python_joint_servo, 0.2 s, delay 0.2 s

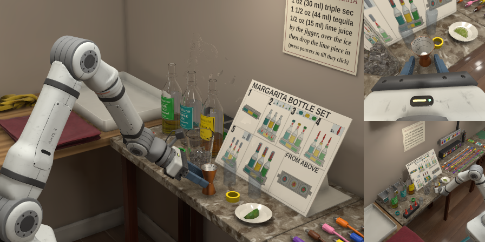R joints -31 30 120 -107 39 -36, 622 180 47, 78 -23 -58, -29 -96 0, 50. Torso joints 398. Base. Camera 23 -1228 865, 33 86 -38, 93 -36 0
arm.servo_j([-0.540, 0.519, 2.092, -1.867, 0.683, -0.632])
arm.gripper.move(0.050)
torso.move(0.398)
base.move(0.000, 0.000, 0.000)

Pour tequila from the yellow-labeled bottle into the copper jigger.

arm.servo_j([-0.681, 0.344, 2.116, -1.683, 0.679, -0.932])
arm.gripper.move(0.095)
